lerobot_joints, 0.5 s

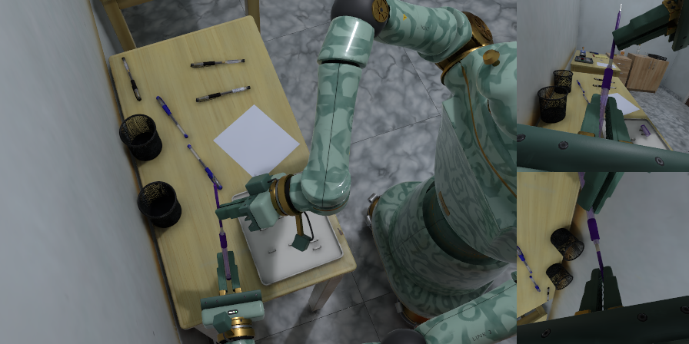R joints 147 2 -121 89 -131 85 -58, 668 -23 282, 80 -20 -56, 55 62 57, 4. L joints 87 14 -47 36 -76 99 -118, 689 43 200, -9 -99 -6, -99 9 -5, 10. Torso joints 171. Base. Camera 654 273 1160, -7 -37 -92, -97 25 -3
{"right_j1.pos": 146.7, "right_j2.pos": 2.1, "right_j3.pos": -120.6, "right_j4.pos": 89.3, "right_j5.pos": -130.7, "right_j6.pos": 84.5, "right_j7.pos": -57.8, "right_grip.pos": 4, "left_j1.pos": 87.3, "left_j2.pos": 13.6, "left_j3.pos": -47.1, "left_j4.pos": 35.8, "left_j5.pos": -76.5, "left_j6.pos": 99.1, "left_j7.pos": -118.3, "left_grip.pos": 9, "t1.pos": 171.1, "forward.pos": 0.0, "left.pos": 0.0, "turn_left.pos": 0.0}

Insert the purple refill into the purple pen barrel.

{"right_j1.pos": 146.3, "right_j2.pos": 1.6, "right_j3.pos": -120.6, "right_j4.pos": 89.0, "right_j5.pos": -130.9, "right_j6.pos": 84.5, "right_j7.pos": -57.5, "right_grip.pos": 0, "left_j1.pos": 87.3, "left_j2.pos": 13.6, "left_j3.pos": -47.1, "left_j4.pos": 35.8, "left_j5.pos": -76.5, "left_j6.pos": 99.1, "left_j7.pos": -118.2, "left_grip.pos": 0, "t1.pos": 171.1, "forward.pos": 0.0, "left.pos": 0.0, "turn_left.pos": 0.0}
